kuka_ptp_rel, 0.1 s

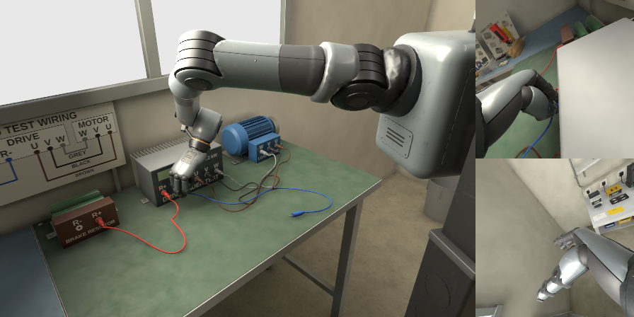R joints 6 86 51 122 -100 92 -56, 448 -307 566, 76 52 -39, 42 -85 -32, 96, tips 17 -13 122, 29 106 123, 6 107 125, -18 107 121. L joints 42 99 -78 90 -105 80 -27, 342 590 52, 9 10 -99, 78 -63 1, 0, tips 14 -40 123, 24 -55 126, 6 -51 125, -13 -40 64. Torso joints 675. Base. Camera -473 518 566, 88 -11 -46, -14 -99 -3

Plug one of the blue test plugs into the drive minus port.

L: PTP_REL {A1 -0.12, A2 0.11, A3 0.18, A4 -0.56, A5 0.92, A6 -0.91, A7 -0.99}
L: SET_index({index_x 0.0, index_y 0.9, index_z -0.1})
L: SET_middle({middle_x 0.0, middle_y 0.9, middle_z -0.4})
